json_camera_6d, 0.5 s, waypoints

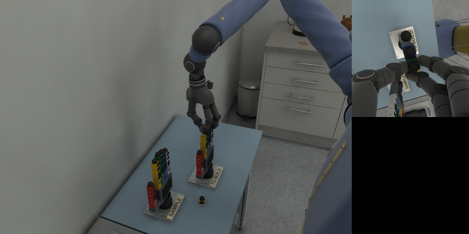R 108 35 1149, 17 84 51, 74 23 -63, 2, tips 0 -14 175, 15 21 177, -15 1 175. Base. Camera 941, -4 -83 -55
{"arm": {"position": [0.108, 0.035, 1.149], "rotation": [0.647, -0.488, 0.587, 0.744, 0.235, -0.625], "gripper": 0.002, "thumb": [0.000, -0.014, 0.175], "index": [0.015, 0.021, 0.177], "middle": [-0.015, 0.001, 0.175]}, "base": [0.000, 0.000, 0.000]}

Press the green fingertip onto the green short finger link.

{"arm": {"position": [0.108, 0.047, 1.156], "rotation": [0.647, -0.486, 0.587, 0.744, 0.234, -0.626], "gripper": 0.000, "thumb": [0.000, 0.018, 0.156], "index": [0.015, -0.009, 0.164], "middle": [-0.015, -0.019, 0.163]}, "base": [0.000, 0.000, 0.000]}
